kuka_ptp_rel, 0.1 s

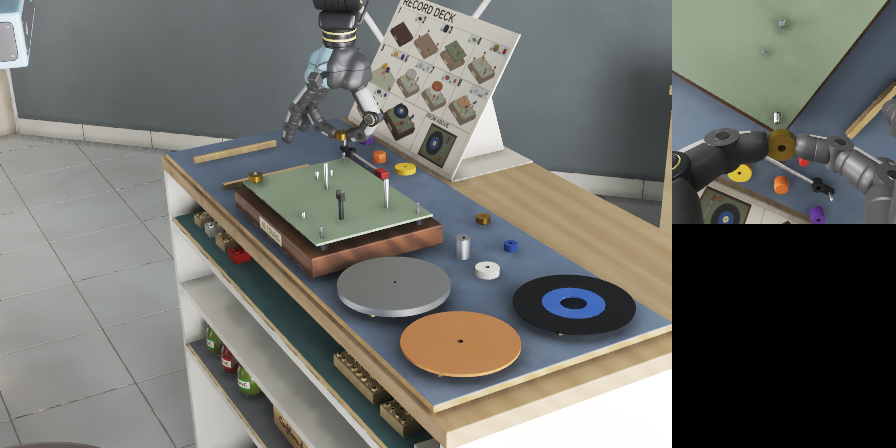R joints 34 81 62 104 -86 60 -69, 682 118 115, -2 2 -100, -72 69 3, 19, tips 0 -24 157, 30 95 176, 0 18 160, -30 101 174. Torso joints 754. Base. Camera 290 -1662 795, 19 89 -42, 97 -22 -4

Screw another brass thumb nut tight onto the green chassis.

PTP_REL {A1 -0.03, A2 0.26, A3 -0.43, A4 -0.11, A5 -0.31, A6 -0.36, A7 0.02}
GRIP(4.4)
